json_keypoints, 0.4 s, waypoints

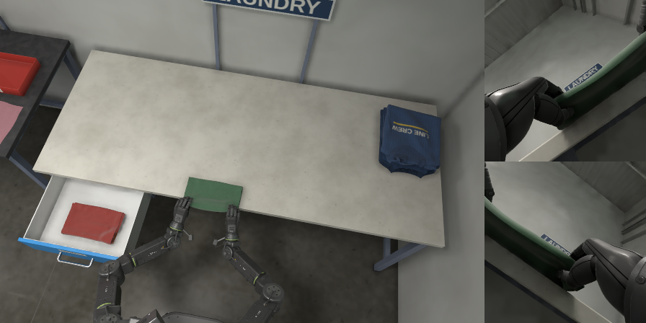R 669 -108 820, 96 15 -24, 23 4 97, 4, tips 14 35 103, 13 52 105, 2 51 106, -11 47 103, -23 45 92. L 673 83 819, 95 -18 -24, -23 5 -97, 3, tips 16 -36 102, 18 -52 106, 4 -52 105, -11 -46 102, -23 -47 92. Base. Camera 92 -229 2467, 45 6 -89, 17 -99 2
{"right": {"points": [554.3, -125.8, 848.3, 666.7, -107.9, 808.2, 672.3, -107.1, 831.5], "thumb": [13.9, 34.9, 102.6], "index": [12.8, 52.2, 105.5], "middle": [2.2, 50.7, 105.5], "ring": [-10.9, 46.7, 103.2], "little": [-23.3, 45.4, 91.9]}, "left": {"points": [558.6, 105.0, 847.5, 670.3, 84.0, 807.4, 675.8, 82.9, 829.9], "thumb": [15.9, -36.3, 101.8], "index": [18.5, -52.2, 105.6], "middle": [3.9, -51.7, 105.0], "ring": [-10.9, -46.0, 102.4], "little": [-22.9, -46.8, 91.6]}, "base": [0.0, 0.0, 0.000]}

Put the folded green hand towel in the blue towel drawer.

{"right": {"points": [570.7, -124.9, 911.5, 671.0, -109.1, 846.8, 680.2, -107.7, 864.5], "thumb": [16.8, 60.0, 88.6], "index": [16.2, 32.5, 97.7], "middle": [3.5, 40.4, 100.7], "ring": [-10.9, 43.7, 102.2]}, "left": {"points": [574.5, 102.2, 911.4, 674.2, 83.6, 846.5, 683.4, 81.9, 864.2], "thumb": [16.9, -57.5, 90.2], "index": [17.0, -33.6, 98.2], "middle": [3.9, -43.4, 101.1], "ring": [-10.7, -46.2, 101.7], "little": [-22.9, -47.6, 91.7]}}
